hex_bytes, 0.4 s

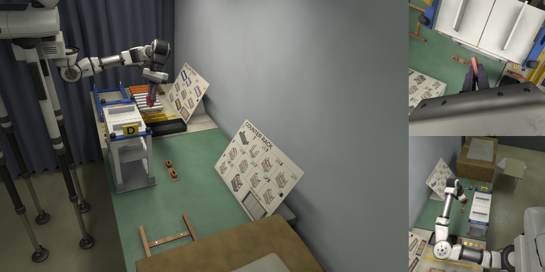R -212 551 1151, -18 94 -29, -85 0 53, 7. Base. Camera 908, 3 55 84, 100 -6 0

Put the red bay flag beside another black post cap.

911C4877F6CA804B75FFD800800800
